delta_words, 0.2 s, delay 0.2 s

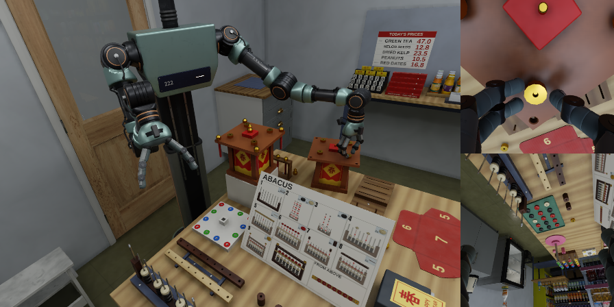R -205 398 576, 28 83 -49, 87 0 50, 126, tips 0 -75 146, 12 74 147, -12 74 147. L 458 590 923, 0 100 0, 93 0 38, 26, tips 0 21 144, 12 -21 146, -12 -22 146. Base. Camera 795, -4 52 86, 100 8 0

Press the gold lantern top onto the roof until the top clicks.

R right 0i500500500m500500500 L left 46 up 20 away 36 cw 9 tipright 1 open 1t500501501i500499500m500501500 B500500500
